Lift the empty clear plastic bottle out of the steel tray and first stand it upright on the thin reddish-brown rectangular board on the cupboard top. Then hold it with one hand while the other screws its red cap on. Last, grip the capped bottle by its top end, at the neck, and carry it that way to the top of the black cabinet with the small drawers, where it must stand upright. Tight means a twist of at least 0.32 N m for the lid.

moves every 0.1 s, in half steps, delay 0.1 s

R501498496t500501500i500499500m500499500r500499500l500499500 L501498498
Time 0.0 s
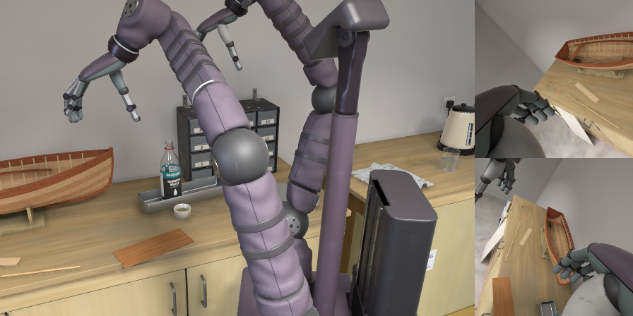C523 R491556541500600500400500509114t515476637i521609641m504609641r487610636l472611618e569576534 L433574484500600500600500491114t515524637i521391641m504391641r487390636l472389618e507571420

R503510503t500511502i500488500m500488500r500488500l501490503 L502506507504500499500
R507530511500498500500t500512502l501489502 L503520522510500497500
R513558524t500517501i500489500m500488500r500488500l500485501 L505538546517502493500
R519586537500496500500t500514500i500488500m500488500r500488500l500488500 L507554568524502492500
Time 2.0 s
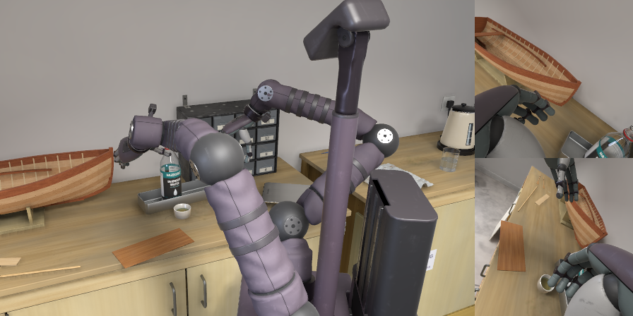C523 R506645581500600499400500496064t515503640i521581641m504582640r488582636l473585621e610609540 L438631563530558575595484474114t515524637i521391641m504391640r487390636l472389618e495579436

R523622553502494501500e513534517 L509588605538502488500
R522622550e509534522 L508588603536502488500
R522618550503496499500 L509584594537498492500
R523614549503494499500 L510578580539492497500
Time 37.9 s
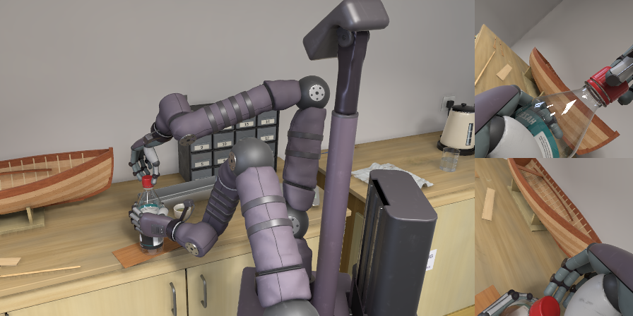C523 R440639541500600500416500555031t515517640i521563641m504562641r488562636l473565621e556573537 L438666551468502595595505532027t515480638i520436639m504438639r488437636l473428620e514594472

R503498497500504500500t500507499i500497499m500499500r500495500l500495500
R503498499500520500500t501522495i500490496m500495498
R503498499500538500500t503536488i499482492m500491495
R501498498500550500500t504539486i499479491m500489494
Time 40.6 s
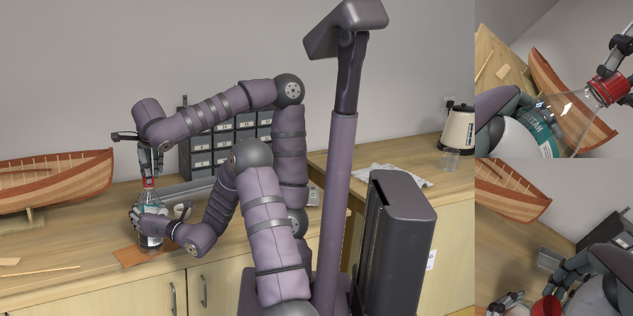C523 R440639541500600500477500597025t511522639i523561641m505563641r488555636l473557621e539572535 L438666551469502595595505531026t516479638i521437639m504438639r488437636l473428620e514594472

Rt499500500i500499500m500499500
Rt500498500i500502500m500502500r500502500l500502500
Rt501497500i501504500m501504500r500505500l500505500
Rt503490500i500510500m500510500r500511500l500516500
Rt505478500i500523499m500518500r500524500l500523500
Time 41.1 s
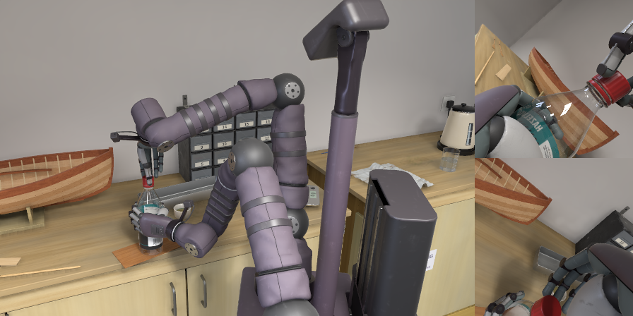C523 R440639541501600500478500597032t510518639i523564641m505566641r488558636l473561621e539572535 L438666551468502595595505532026t516479638i521437639m504438639r488437636l473428620e514595472

Rt504481500i498520499m500516499r500520500l500520500
Rt502490500i498511499r500513500l500513500
Rt501499500m499502499r500507500l500507499
Rt500502500i500499500m499500500
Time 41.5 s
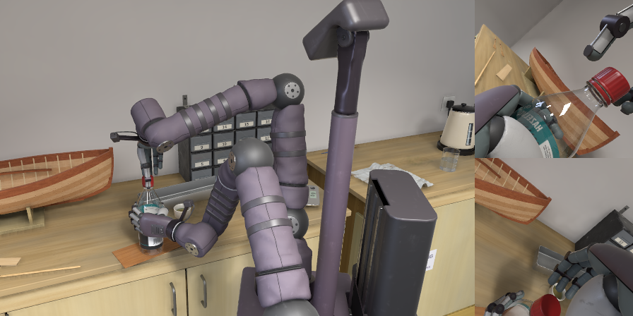C523 R440639541501600500478500598071t514499639i521585640m505584640r488580636l473585621e539572535 L438666551468502595595505532026t516478638i521437639m504438639r488437636l473428620e514594472

Lt499489499l500504500
hold
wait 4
R503498499499498504500
R503500499495494509500
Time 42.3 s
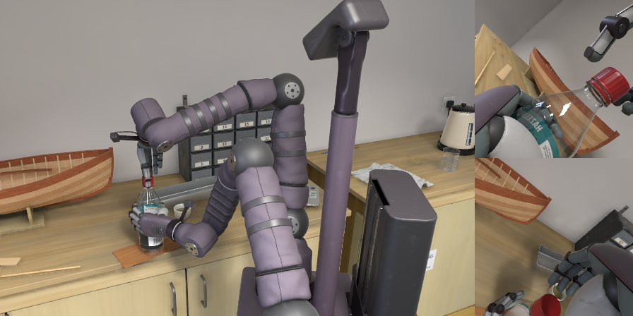C523 R440639541500600500478500598068t514501639i522584640m504584640r487584636l473587620e539572535 L438666551468502595595505532026t516479638i521437639m504438639r488437636l473428620e514594472

R506502500491488514500
R510504502484482520500
R512506502480478525500
R511508504479474529500
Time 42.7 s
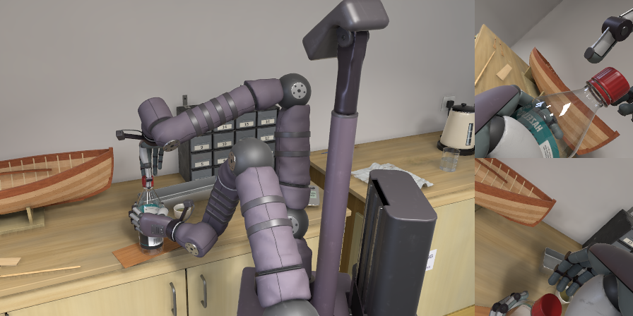C523 R441640542492599493470504595068t515501639i522584640m504584640r487584636l473587620e549572535 L438666551468502595595505532026t516479638i521437639m504438639r488437636l473428620e514594472

R511508504479474529500
R511508504479474529500e576518506
R512510502479474529500
R512510502477472530500
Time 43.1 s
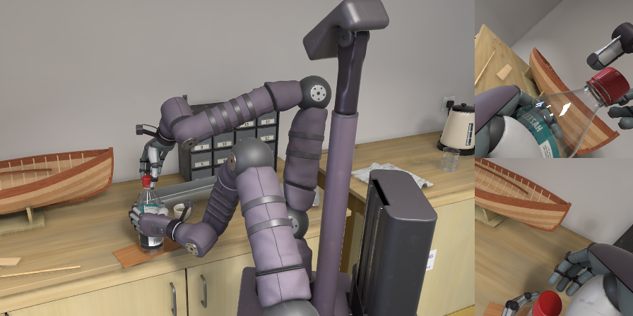C523 R441642542478595478454510588068t515501639i522584640m504584640r487584636l473587620e562574536 L438666551468502595595505532026t516479638i521437639m504438639r488437636l473428620e514595472

R511510504477472530500
R509510503477472530500
R509510503478474530500
R509510503478474530500 Lt498489499i500504500l501503499
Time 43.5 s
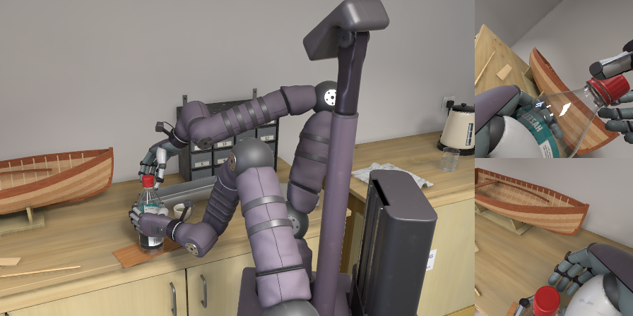C523 R442643542467586460438513577068t515501639i522584640m504584640r488584636l473587620e571578538 L438666551468502595595505532026t516479638i521437639m504438639r488437636l473428620e514594472

R509510505478474530500
R506510506478474530500
R506512506479474529500
R507512505479474529500
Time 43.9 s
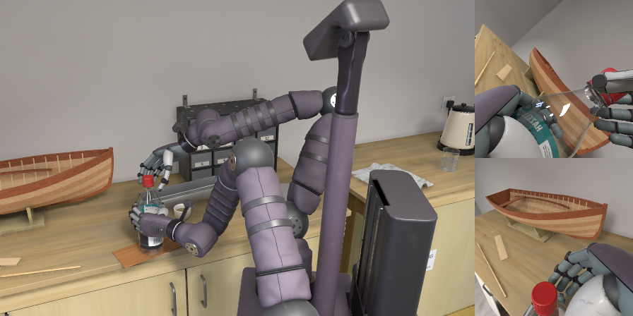C523 R443645542460572444425509565068t515501639i522584640m504584640r488584636l473587620e577585548 L438666551468502595595505532027t515479638i521436640m504438639r488437636l473428619e514594472

R508514503477474528500
R506514502477474528500
R504514501481476523500
R502510501485482518500
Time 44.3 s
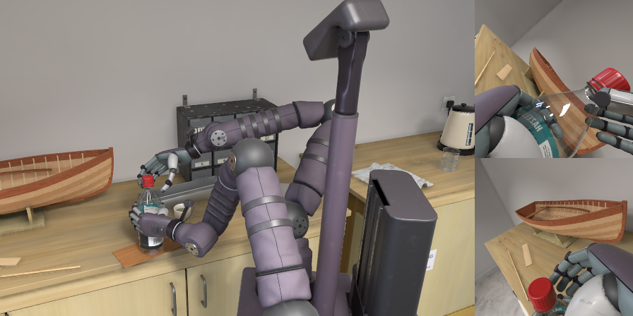C523 R444646542460557428414503551068t515501639i522584640m504584640r488584636l473587620e581603566 L438666551468502595595505532027t515479638i521436640m504438639r488437636l473428619e514594472

R503506499491488512500
hold
hold
R501500498
